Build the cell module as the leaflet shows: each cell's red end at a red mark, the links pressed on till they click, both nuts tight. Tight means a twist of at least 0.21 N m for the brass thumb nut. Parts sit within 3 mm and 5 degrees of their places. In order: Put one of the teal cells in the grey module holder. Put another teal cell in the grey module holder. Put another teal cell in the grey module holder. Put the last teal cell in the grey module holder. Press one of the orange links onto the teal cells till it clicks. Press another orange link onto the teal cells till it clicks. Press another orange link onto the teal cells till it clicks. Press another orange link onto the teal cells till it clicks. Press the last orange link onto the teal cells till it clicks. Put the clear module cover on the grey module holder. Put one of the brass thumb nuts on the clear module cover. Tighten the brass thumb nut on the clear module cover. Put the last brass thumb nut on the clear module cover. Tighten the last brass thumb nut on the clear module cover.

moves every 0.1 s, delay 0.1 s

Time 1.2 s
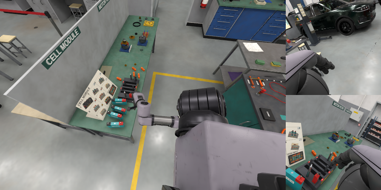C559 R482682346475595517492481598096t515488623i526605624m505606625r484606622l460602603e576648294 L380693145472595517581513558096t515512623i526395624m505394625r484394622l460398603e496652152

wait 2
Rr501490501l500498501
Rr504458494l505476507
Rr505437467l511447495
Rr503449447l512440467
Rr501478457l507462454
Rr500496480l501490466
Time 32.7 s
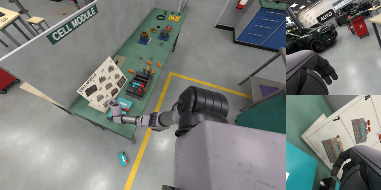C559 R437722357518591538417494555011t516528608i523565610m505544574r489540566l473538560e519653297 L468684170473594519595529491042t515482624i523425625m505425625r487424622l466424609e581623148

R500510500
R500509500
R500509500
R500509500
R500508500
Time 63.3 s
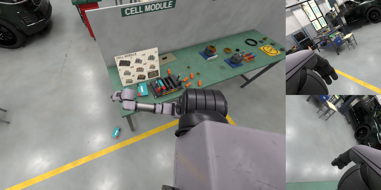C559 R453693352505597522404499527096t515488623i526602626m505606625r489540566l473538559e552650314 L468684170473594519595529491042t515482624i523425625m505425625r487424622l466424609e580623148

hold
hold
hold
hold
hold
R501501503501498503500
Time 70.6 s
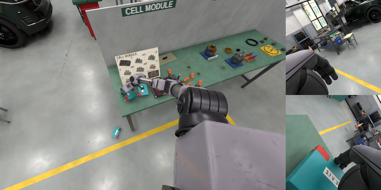C559 R464718388483595526416500446087t515498625i526602626m505598625r488543555l472540550e542632343 L468684169473594519595529491042t515482624i523425625m505425625r487424622l466424609e581623148

R507483496500493500500
R513483492500488500500
R517488488499484500500t501534499i500486503
R519494486499482500500
R519497486499481500500
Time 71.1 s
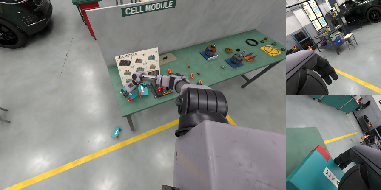C559 R470712384479595522428500431087t515498625i526602626m505598625r488543555l472540550e549627347 L468684169473594519595529491042t515482624i523425625m505425625r487424622l466424609e581623148

R519498486499480500500i500486503
R519499487499480499500i500486503m500481500
R519499487499481499500i500486503
R519499487499481499500i500486503
R519499486499481500500i500486503
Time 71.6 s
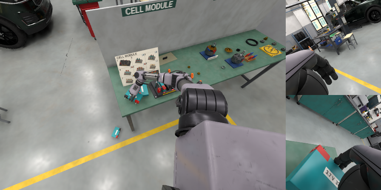C559 R479713376474596512457500410087t515498625i526602626m505599626r488543555l472540550e552624349 L468684170473594519595529491042t515482624i523425625m505425625r487424622l466424609e581623148

R519500486499481500500i500486503
R519500486500481499500i500486503
R519499487500481499500i500486503
R519499486499480499500i500486503
R519499487499481499500i500486503
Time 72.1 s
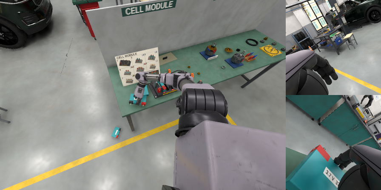C559 R490713368472596502490500400087t515498625i526602626m505599626r488543555l472540550e555624349 L468684169473594519595529491042t515482624i523425625m505425625r487424622l466424609e581623148

R518500486499481499500i500486503
R518501486500481499500i500486503
R518503487500481499500i500487503
R517505489500483499500i500487503
R513509491499487499500i500486503
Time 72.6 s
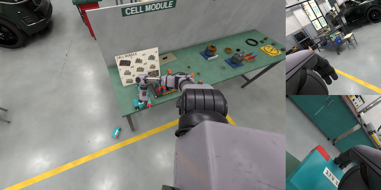C559 R499715360474596492525499403087t515498625i526602626m505599626r488543555l472540550e557626347 L468684170473594519595529491042t515482624i523425625m505425625r487424622l466424609e581623148

R508511494500492500500i500486503
R503506497500496500500i500486503
Ri500487503
Ri500487503
R500498501i500486503
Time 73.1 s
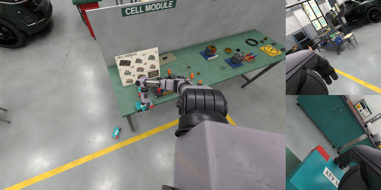C559 R502719357475596489536499407087t515498625i526602626m505598626r488543555l472540550e556630343 L468684170473594519595529491042t515482624i523425625m505425625r487424622l466424609e581623148

R500499501i500486503
R500503503499500500500i500487503
R499507504499499499500i500487503
R498507503499499499500i500487503
R499506501i500487503
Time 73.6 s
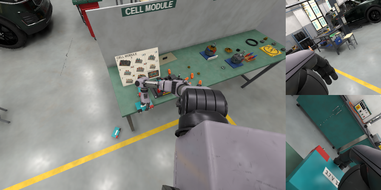C559 R502722358476596488536497407087t515498625i526602626m505598626r488543555l472540550e553632342 L468684170473594519595529491042t515482624i523425625m505425625r487424622l466424609e581623148

R501505501i500487503
R500506501t500526500i501491502m499486499
Rt500509501i500497501m500495500
Rt501500500i500499500m500501500
R500502500t501500500i500501500
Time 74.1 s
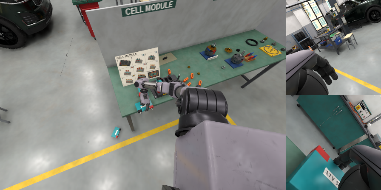C559 R502725358477596487536497407089t514497624i526603625m505599626r488543555l472540550e550634340 L468684170473594519595529491042t515482624i523425625m505425625r487424622l466424609e581623148

Rt501500500m500501500
Rt500500501m500501500
Rt501499501m500503500
Rt501494499i500501500m500504500r500499503l500499503
Rt501493498m500504500r500499505l500499504
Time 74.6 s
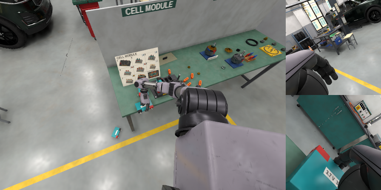C559 R502725358477596487537496407095t515494625i526604625m505602626r488543555l472540550e549634340 L468684170473594519595529491042t515482624i523425625m505425625r487424622l466424609e581623148

Rt500493498i500501500r500499505l500499504
Rt500497499i500501500m500502499r500499506l500499505
Rr500499505l500499504
Rr500499504l500499504
R500498500
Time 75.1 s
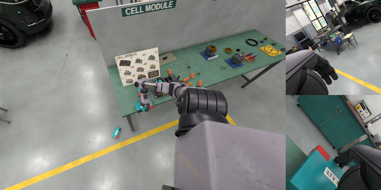C559 R502725358477596487536497407096t515487623i526606624m505606625r489540564l473538558e549634340 L468684170473594519595529491042t515482624i523425625m505425625r487424622l466424609e581623148

R500494500r500500501
R500486501r500500501
R501478500501500501500
R502478497505501502500
R503483492510502502500t500504501i500496501m500498500
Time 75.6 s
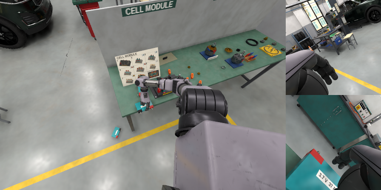C559 R502718358476596490536499407096t515487623i526606624m505606625r489540566l473538559e554630343 L468684170473594519595529491042t515482624i523425625m505425625r487424622l466424609e581623148

R504491487514502503500t500506502i499494501m500495500
R505496486516502504500t499507501i499494501m500493500
R506498485517502505500t499506501i499494500
R505499485517502505500t500505500i499494500m500494500
R504500486517502505500t500506500m500493500
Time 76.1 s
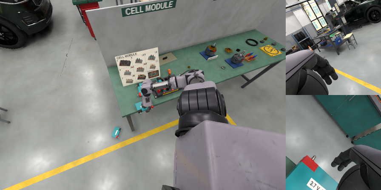C559 R505714353470594517532527409087t515496625i525596626m505599625r489540566l473538559e571619347 L468684170473594519595529491042t515482624i523425625m505425625r487424622l466424609e581623148

R503501487517502505500i500495500m500494500
R504501488516502505500t500506500i499493500m500493500
R503502489516502504500t500508500i499490500m500492500
R503503490516502504500t500510500i499490500m500490500
R503504490516503504500t500510500i499490500m500489500
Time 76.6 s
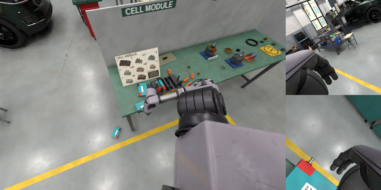C559 R506714348464582545526555420066t515506625i524585626m505588625r489540566l473538559e583623334 L468684170473594519595529491042t515482624i523425625m505425625r487424622l466424609e581623148

R504505490517503504500t500509500i500495500m500494500
R504506491518502504500t500502500i500496500m500495500
R503508490518502504500t500502500m500496500
R503509491518503504500t500499500i500499500m500499500
R502510492518503504500t500508499i500495499m500497499r500500499l500500499
